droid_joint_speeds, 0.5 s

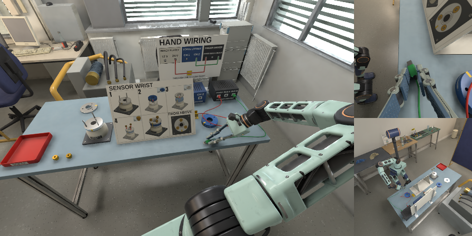R joints 95 65 51 99 -9 57 42, 373 -257 28, 29 64 -71, 95 -11 28, 19. Torso joints 377. Base. Camera -6 103 666, 65 -28 -70, -40 -92 0

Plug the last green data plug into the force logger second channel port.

[-0.38, 0.00, -0.17, -0.33, -0.03, 0.34, 0.42, 0.86, 0.000, 0.000, 0.000, 0.000]
